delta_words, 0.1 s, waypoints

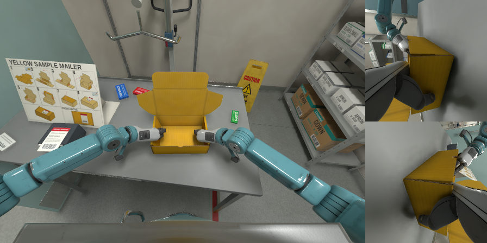R 102 568 373, 8 71 70, -100 5 6, 6, tips 13 36 123, 21 56 124, 5 57 123. L -123 549 368, 5 72 69, -100 5 2, 14, tips 16 -34 123, 20 -64 125, 4 -62 123. Base. Head 0 52. Camera 1453, 0 79 62, 100 0 0

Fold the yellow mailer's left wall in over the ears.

R right 2 down 7 near 1 tipaway 1 tipright 1 close 6t502507498i500495498m500498499 L right 1 away 1 close 14t500485495i500514496m500506499 B500500500 E503498
